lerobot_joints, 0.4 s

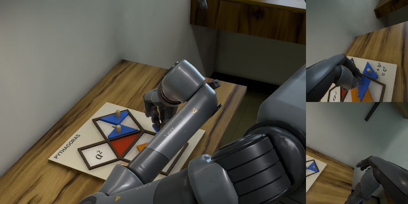R joints 71 89 -38 123 85 -85 53, 542 -247 1123, 0 0 -100, 100 0 0, 96, tips 17 -13 122, 29 106 124, 6 107 125, -18 107 121. L joints 45 36 -59 134 27 -94 64, 443 -32 878, 1 0 -100, -92 38 -1, 2, tips 16 -37 124, 24 -56 126, 6 -56 124, -14 -42 57. Torso joints 552. Camera -128 715 1582, 52 -64 -56, -78 -63 0
{"right_j1.pos": 70.8, "right_j2.pos": 89.2, "right_j3.pos": -38.4, "right_j4.pos": 122.7, "right_j5.pos": 85.0, "right_j6.pos": -85.2, "right_j7.pos": 53.2, "right_grip.pos": 100, "right_thumb_x.pos": 16.8, "right_thumb_y.pos": -12.7, "right_thumb_z.pos": 121.9, "right_index_x.pos": 29.1, "right_index_y.pos": 105.9, "right_index_z.pos": 123.5, "right_middle_x.pos": 5.6, "right_middle_y.pos": 107.0, "right_middle_z.pos": 124.6, "right_ring_x.pos": -18.0, "right_ring_y.pos": 106.8, "right_ring_z.pos": 121.1, "left_j1.pos": 45.1, "left_j2.pos": 36.5, "left_j3.pos": -59.1, "left_j4.pos": 134.1, "left_j5.pos": 26.7, "left_j6.pos": -93.6, "left_j7.pos": 64.2, "left_grip.pos": 2, "left_thumb_x.pos": 15.8, "left_thumb_y.pos": -37.2, "left_thumb_z.pos": 124.0, "left_index_x.pos": 24.3, "left_index_y.pos": -56.5, "left_index_z.pos": 125.9, "left_middle_x.pos": 5.6, "left_middle_y.pos": -55.5, "left_middle_z.pos": 124.3, "left_ring_x.pos": -13.5, "left_ring_y.pos": -42.3, "left_ring_z.pos": 56.5, "t1.pos": 552.2}

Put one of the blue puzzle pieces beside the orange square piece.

{"right_j1.pos": 70.8, "right_j2.pos": 89.2, "right_j3.pos": -38.4, "right_j4.pos": 122.8, "right_j5.pos": 84.9, "right_j6.pos": -85.1, "right_j7.pos": 53.3, "right_grip.pos": 100, "right_thumb_x.pos": 16.8, "right_thumb_y.pos": -12.7, "right_thumb_z.pos": 121.9, "right_index_x.pos": 29.1, "right_index_y.pos": 105.9, "right_index_z.pos": 123.5, "right_middle_x.pos": 5.6, "right_middle_y.pos": 107.0, "right_middle_z.pos": 124.6, "right_ring_x.pos": -18.0, "right_ring_y.pos": 106.8, "right_ring_z.pos": 121.1, "left_j1.pos": 42.8, "left_j2.pos": 35.8, "left_j3.pos": -63.7, "left_j4.pos": 136.0, "left_j5.pos": 21.8, "left_j6.pos": -94.1, "left_j7.pos": 66.8, "left_grip.pos": 0, "left_thumb_x.pos": 18.5, "left_thumb_y.pos": -51.2, "left_thumb_z.pos": 119.1, "left_index_x.pos": 23.3, "left_index_y.pos": -46.5, "left_index_z.pos": 122.6, "left_middle_x.pos": 5.6, "left_middle_y.pos": -50.7, "left_middle_z.pos": 122.2, "left_ring_x.pos": -13.4, "left_ring_y.pos": -42.7, "left_ring_z.pos": 56.2, "t1.pos": 552.3}
